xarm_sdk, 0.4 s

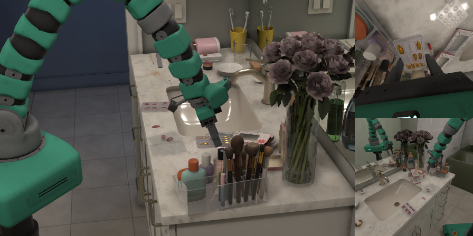R 465 -374 103, 22 -25 -94, 74 67 -1, 59. Camera -801 -1218 934, 71 55 -45, 60 -80 -3
arm.set_servo_cartesian([465.5, -373.8, 102.8, -179.5, 19.3, 132.5])
arm.set_gripper_position(453)

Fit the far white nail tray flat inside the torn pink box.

arm.set_servo_cartesian([524.1, -450.1, 90.5, -179.9, 20.1, 128.7])
arm.set_gripper_position(430)
